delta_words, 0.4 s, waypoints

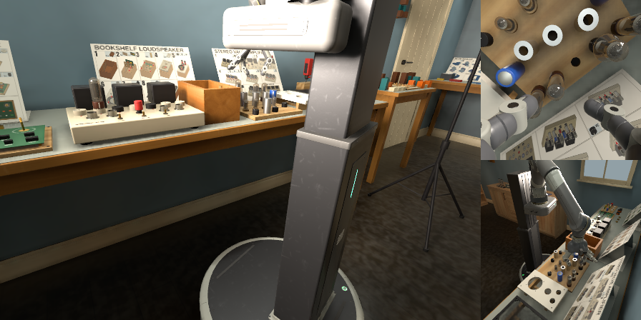R 77 96 1309, 0 100 0, -99 0 15, 55, tips 0 -40 175, 30 125 157, 0 38 178, -30 122 159. Base. Camera 1086, 1 41 91, 100 -4 0

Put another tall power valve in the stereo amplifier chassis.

R right 10 down 26 away 8 tipaway 0 open 1t500500500i500499500m500500500r500503497 B500500501
